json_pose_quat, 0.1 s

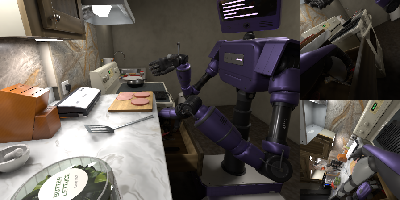R 642 -21 1250, 15 98 13, 94 -10 -32, 168, tips 26 -19 216, 37 182 218, 7 183 219, -22 184 213, -49 181 180. L 627 201 801, 11 -18 -98, -52 83 -21, 9, tips 26 -63 217, 42 -98 219, 11 -99 219, -17 -75 98, -39 -73 89. Camera 766 1158 1366, -1 -94 -33, -100 2 -3
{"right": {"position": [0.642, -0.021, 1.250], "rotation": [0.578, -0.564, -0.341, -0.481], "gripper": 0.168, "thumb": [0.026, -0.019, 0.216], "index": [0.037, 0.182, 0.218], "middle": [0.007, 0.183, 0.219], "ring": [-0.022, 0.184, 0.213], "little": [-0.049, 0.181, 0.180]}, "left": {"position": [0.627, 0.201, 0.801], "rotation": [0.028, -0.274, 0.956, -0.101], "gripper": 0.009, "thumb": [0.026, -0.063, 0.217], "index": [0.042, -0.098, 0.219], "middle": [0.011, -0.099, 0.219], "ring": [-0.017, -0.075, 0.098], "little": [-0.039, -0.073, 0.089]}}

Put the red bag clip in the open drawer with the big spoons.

{"right": {"position": [0.642, -0.021, 1.251], "rotation": [0.578, -0.563, -0.342, -0.482]}, "left": {"position": [0.627, 0.201, 0.803], "gripper": 0.012, "thumb": [0.026, -0.061, 0.217], "index": [0.042, -0.100, 0.220], "middle": [0.011, -0.101, 0.219], "ring": [-0.018, -0.075, 0.098], "little": [-0.038, -0.073, 0.089]}}
